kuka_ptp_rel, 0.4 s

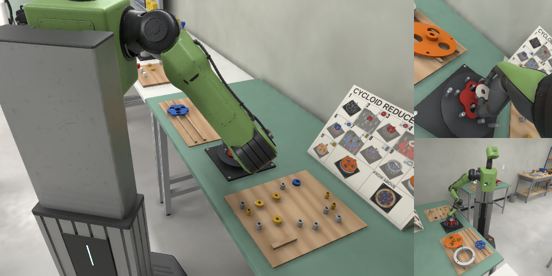R joints -32 45 129 -80 80, 309 -371 909, 0 -1 -100, 65 -76 1, 21, tips 16 23 106, 17 71 108, 6 45 63, -10 43 56. Torso joints 812. Base. Camera -635 -392 1570, 82 13 -56, 17 -99 2

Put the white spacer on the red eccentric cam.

PTP_REL {A1 0.30, A2 -0.70, A3 -0.51, A4 -0.12, A5 -0.53}
GRIP(5.7)
